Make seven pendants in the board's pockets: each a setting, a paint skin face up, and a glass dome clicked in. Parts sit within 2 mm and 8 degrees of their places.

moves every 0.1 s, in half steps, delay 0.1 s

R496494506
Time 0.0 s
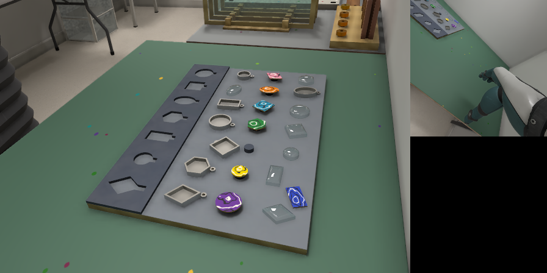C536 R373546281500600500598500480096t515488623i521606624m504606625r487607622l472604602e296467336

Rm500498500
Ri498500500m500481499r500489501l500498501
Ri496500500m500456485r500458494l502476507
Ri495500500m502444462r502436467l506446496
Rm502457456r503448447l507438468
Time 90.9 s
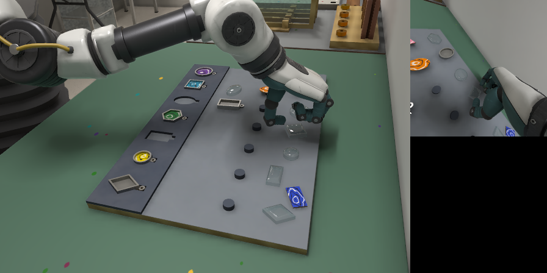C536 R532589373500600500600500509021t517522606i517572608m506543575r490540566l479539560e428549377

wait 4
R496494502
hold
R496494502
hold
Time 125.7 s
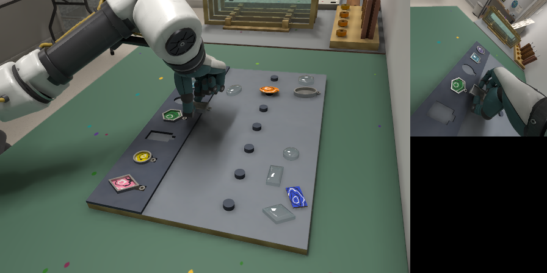C536 R487586387501600500529500596012t518528607i518565608m506545564r490542557l478541552e409558354

R430498451501502502500
R441500459501502502500
R458504471
R472506482
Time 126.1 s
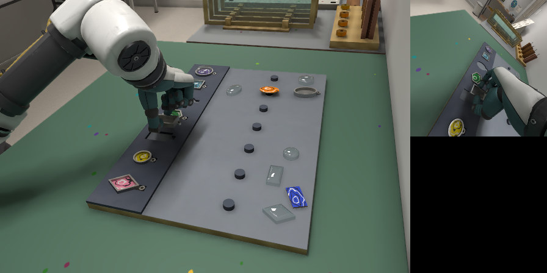C536 R473587377500600500531500595012t518528607i518565608m506545564r490542557l478541552e396565337

R485508492
hold
R497500499
hold
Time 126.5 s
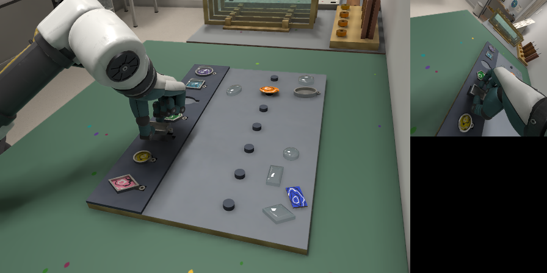C536 R471588376500600500530500595012t518528607i518565608m506545564r490542557l478541552e394566335

hold
hold
R499506503500502500500
R500516504
R500520504
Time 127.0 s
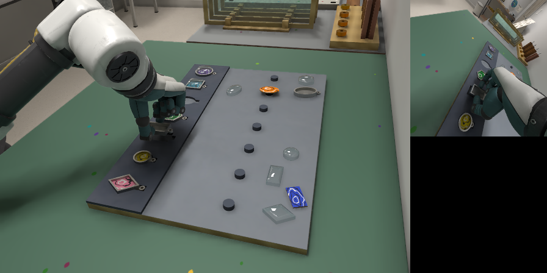C536 R471589376500600500531500595012t518528607i518565608m506545564r490542557l478541552e394566335

R499514503
R498506501
R496502500
R493500499
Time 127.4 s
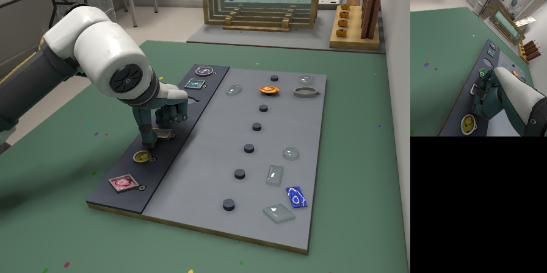C536 R472592376500600500531500595012t518528607i518565608m506545564r490542557l478541552e393567336

R493500499t500502499i501496499
Rt500501500i500499500
R496498500t500499500i500501500
Rt500496501i500503500
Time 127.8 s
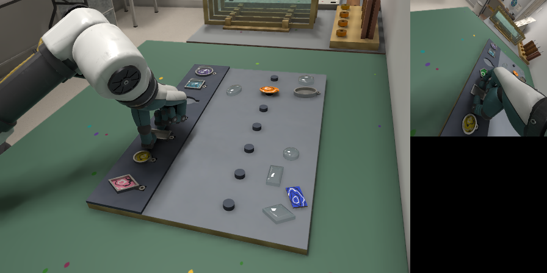C536 R471593376500600500531500595012t517528607i518565608m506545564r490542557l478541552e392567336

Rt500495501i500504500
hold
Rt500498499i499503500
hold
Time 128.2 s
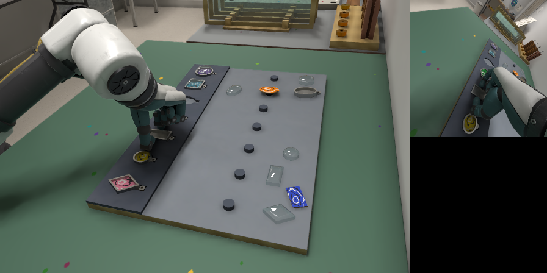C536 R471593376500600500531500595017t517524607i518568608m506545564r490542557l478541552e392567335

Rt500499499
hold
Ri500501501
Rt500499501
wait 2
R498490501
R498484501
R500472500499502498500m500500502r500500501l500500501
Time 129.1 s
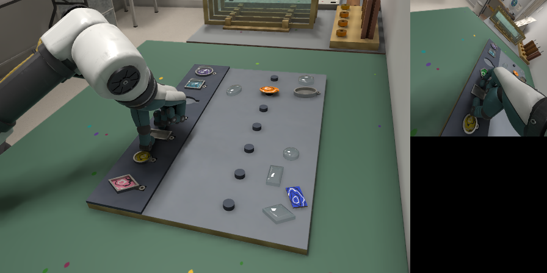C536 R471593376500600500531500595019t517523607i517570608m506545564r490542557l478541552e392567335

R503468496499504498500t500502500i500499500m500499510r500498509l501498508
R515470489500510500500t499503499i500497499m500499509r500498508l501498507
R527478478500518500500t500503500m500499507r500499507l501499506
R544486468500528500500t500502499m500500502r500500502
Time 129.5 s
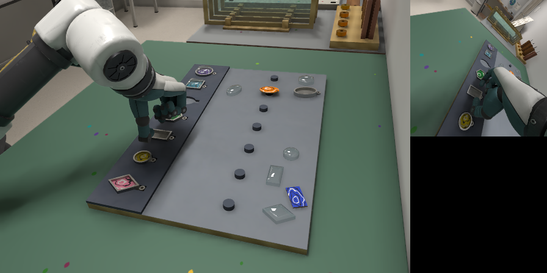C536 R472588375500600500534500594017t517524607i517569608m506543572r490540564l479539558e394566334

R555492458500536500500t500501500m500500501
R562496453500540500500i500498500
R563496450499542498500t500499500i500500501
R562496453499542498500t501500500
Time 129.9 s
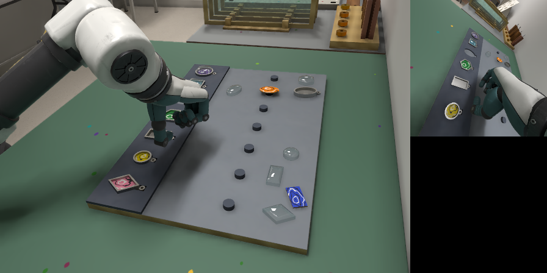C536 R483586367499600500554500584014t517527606i517567607m506543574r490540566l479539560e398562331

R562496453499540498500i500501500
R562496453499540498500
R559496452499540498500
R561496451499542498500t499500500
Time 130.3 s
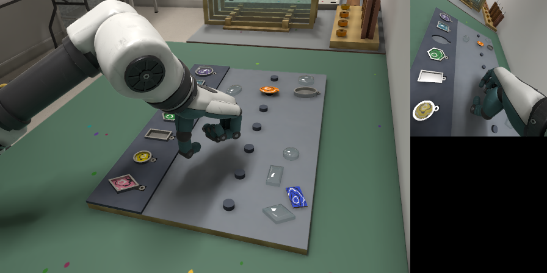C536 R495586357500600500575500566014t518527606i517567608m506543574r490540566l479539560e403559331

R562494453499540498500
R562496453500540500500
R560496454500540500500
R560496454497540499500
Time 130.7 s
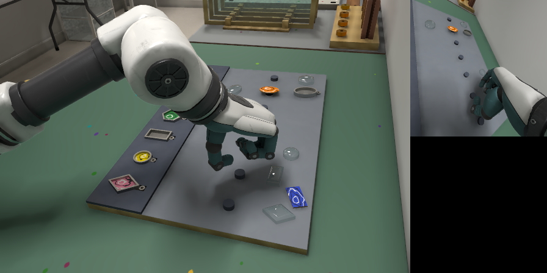C536 R508586347500600500591500542014t517527606i517568608m506543574r490540566l479539560e409554333

R559496456497540499500
R553498462499534498500
R541502469499528498500
R525506479499518498500
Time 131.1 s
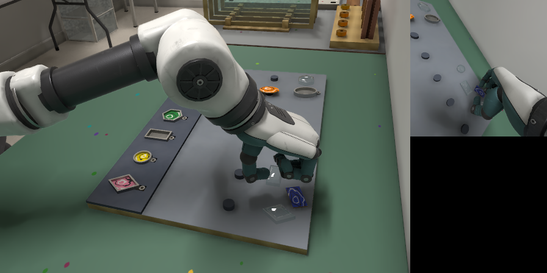C536 R520586337499600500599501517014t517527606i517568608m506543574r490540566l479539560e417547338

R513508490497510499500
R505506496
R500502500499502498500
hold
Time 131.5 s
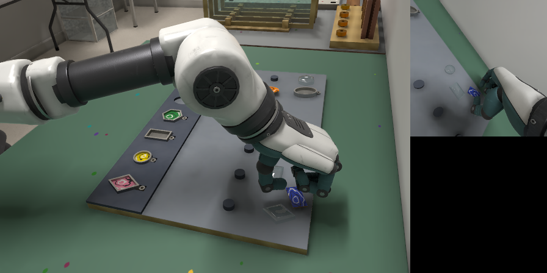C536 R524589334499600500600501508014t517527606i517568608m506543574r490540566l479539560e421543340

hold
hold
hold
R497508504
R498518505
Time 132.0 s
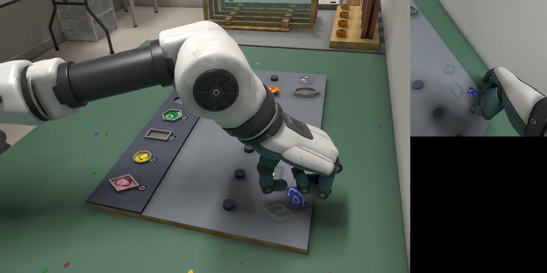C536 R524589334500600500600500508014t517527606i517568608m506543574r490540566l479539560e420543340

R498522505
R499514503t501505500i501495500
R496510502
Ri500495500
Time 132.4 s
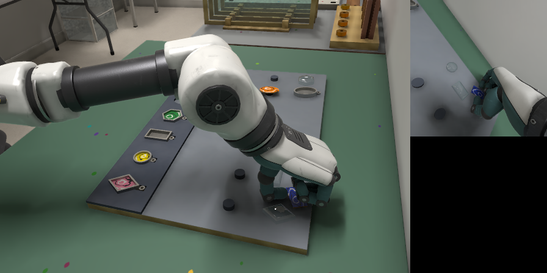C536 R524594334500600500600500508011t517529606i518565608m506543574r490540566l479539560e421543341

R496500502t500502500
Rt500498500i500499500
Rt500499499i501497499m500500499r500500499l500500499
Rt500501499i501496499m500500497r500500497l500500497
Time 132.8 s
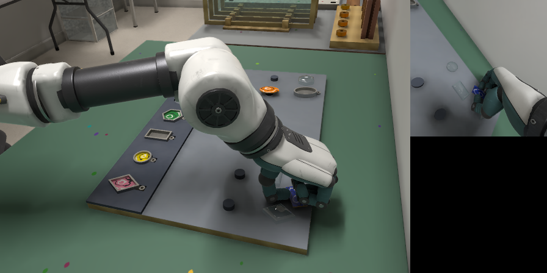C536 R525594335500600500600500508008t518530606i518562607m506543574r490540566l479539559e421543342

Rl501500497
Rt500503499i500496499m500500497r500500497
Rt500503499m500500497r500500497l501501498
R496492500t500501500i500498500m500500497l500500498
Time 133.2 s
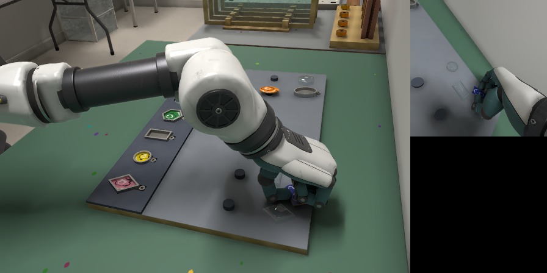C536 R525594335500600500600500508004t518532605i519559606m506543570r490540563l479539557e421543342

R496486500m500500497r500501498l500500498
R496474502m500500499l500500499
R495464504i500500501m500500501r500501500l500501500
R486462509500494500500t500500501m500500502r500500502l500500502
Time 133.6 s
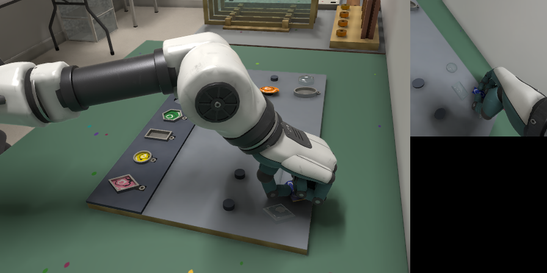C536 R524592335500600500600500508003t518533605i519558607m506543568r490541560l479540554e421543341

R475466516500486500500m500500503
R458474529500476500500r500500502
R446484539500468500500m500500502r500500502l500500501
R436494546500460500500m500500502l500500501
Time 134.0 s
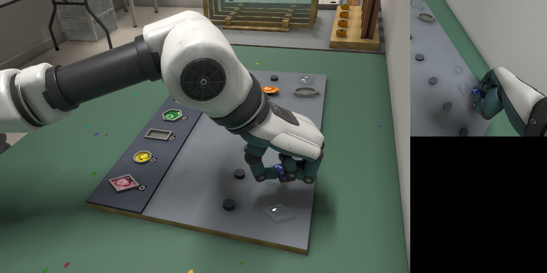C536 R518586340500600500598500522003t518533606i519558608m506543571r490541563l479540557e415549337

R433496550501458502500l500500501
R434496551501458502500l500500501
R434496551501458502500
R433498550500458500500r500500501
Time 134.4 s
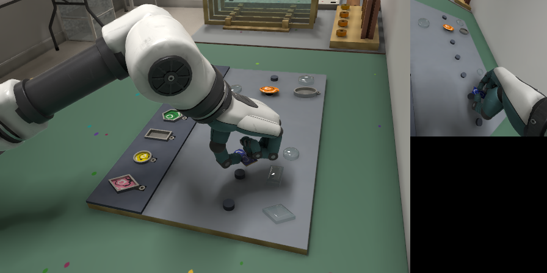C536 R505586350500600499588500548003t518533606i519558608m506543572r490541564l478540558e407556333

R433498550500458500500
R435498549501460502500m500500501
R435496551501460502500
R435496551501458502500
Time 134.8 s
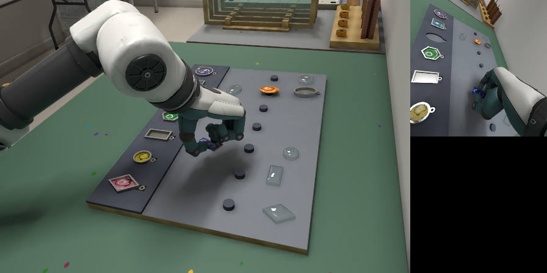C536 R492586359500600499571501571003t518533606i519558608m507543573r490541565l478540558e401560331

R433498550500458500500
R435498549500460500500
R433496550501460502500
R440498546501462502500
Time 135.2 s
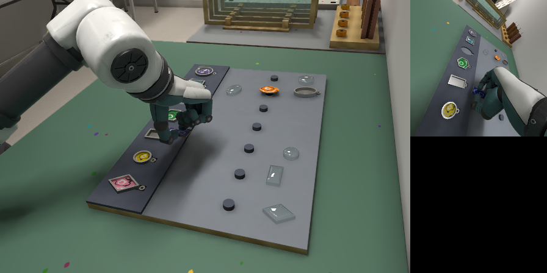C536 R481586368501600499551501586003t518533606i519558608m507543573r490541565l478540558e398563332

R450500539501468502500
R463504529501478502500
R475506518500486500500l501500501
R485508510500492500500
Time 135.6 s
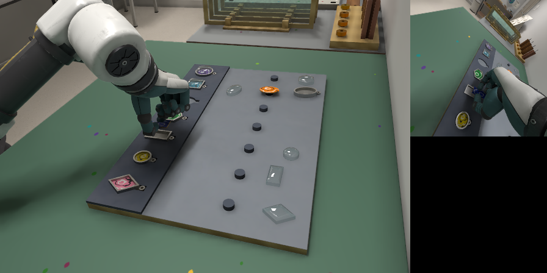C536 R472587375500600499532501595003t518533606i519558608m507543573r490541565l479540558e394566335

hold
R498500501
hold
hold
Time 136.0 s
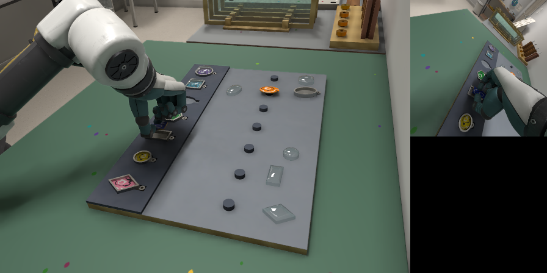C536 R471588376500600499531501595003t518533606i519558608m507543573r490541565l479540559e394566335

hold
hold
hold
R499496503
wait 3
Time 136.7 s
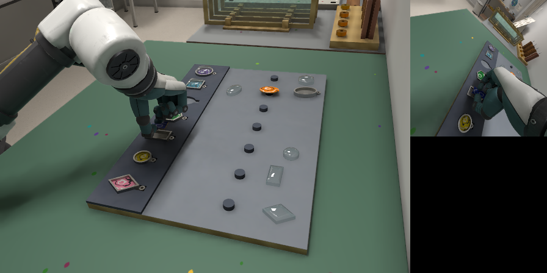C536 R472588376500600499531501595003t518533606i519558608m507543573r490541565l479540559e394566336

R498504501502504499500
R497510499502508499500
R496512500i499503500
R496508502
Rt500498500i499504500
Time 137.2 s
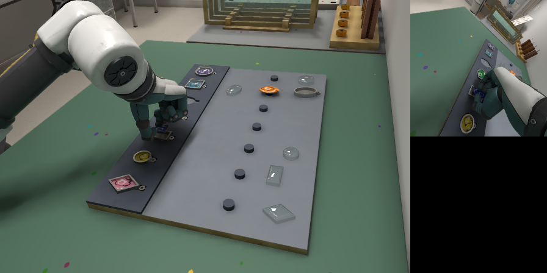C536 R471590376500600500534500594003t518533606i518559608m507543573r490541565l479540559e393567335

R498500501t500496500i500505500m500500501r500500501
Rt500495501i500505500l500500501
Rt500496500
hold
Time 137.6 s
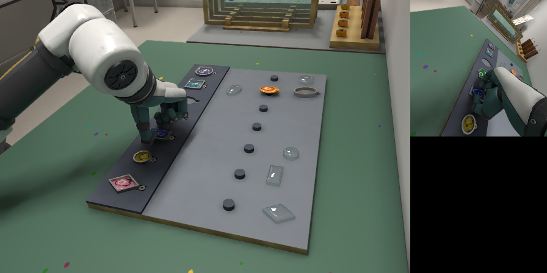C536 R471591376500600500534500594009t518529606i518564608m507543574r491541565l479540559e392567336

hold
hold
R498494501
R498490501
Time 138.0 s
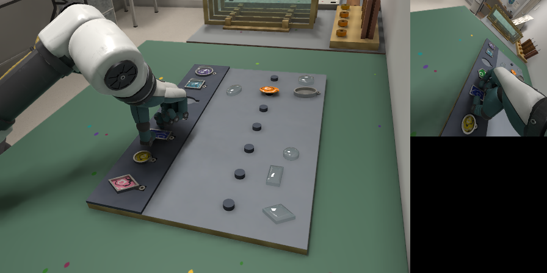C536 R471591376500600500534500594012t518527606i518566608m507543574r491541566l479540560e392567336

R498484501
hold
hold
hold
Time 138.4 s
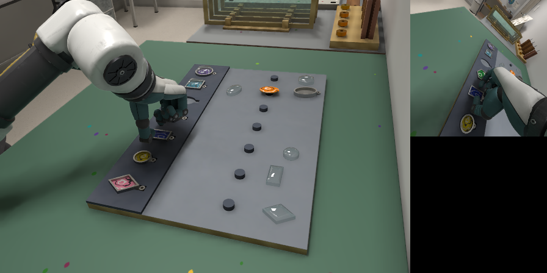C536 R471590376500600500535500594012t518527606i518566608m507543574r491541566l479540560e393567335

R510484489500506500500t499497500i499504500
R526472472500512500500
R548474448500520500500
R561488433500526500500
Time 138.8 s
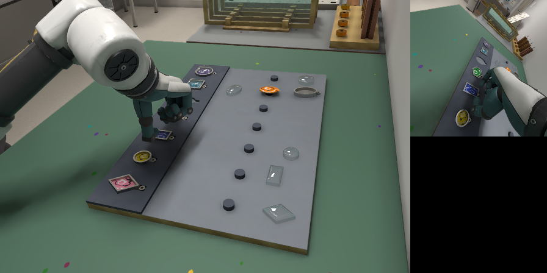C536 R475587372500600500539500592017t517525606i517569608m507543574r491541566l479540560e394565333

R570496423500530500500
R571496422499530498500
R573496421499530498500
R572496424499530498500
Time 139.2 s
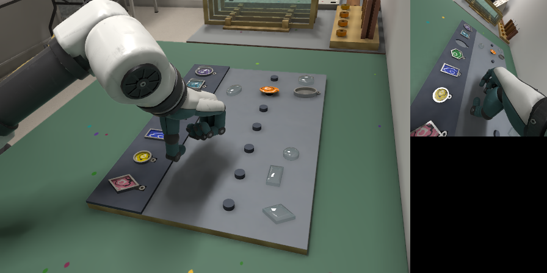C536 R491586355500600500559500581017t517524606i517570608m507543574r491541566l479540560e402557325

R572496424499530498500
R571494422499530498500
R571494422499530498500
R569496425499528498500
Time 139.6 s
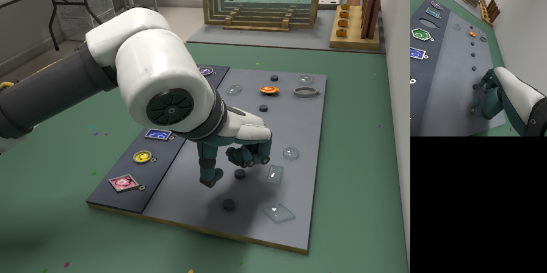C536 R505586339500600500574500567017t517524606i517570608m507543574r491541566l479540560e410549324

R559498434497524499500
R546502447497520499500
R531506468499514498500
R517508481499508498500
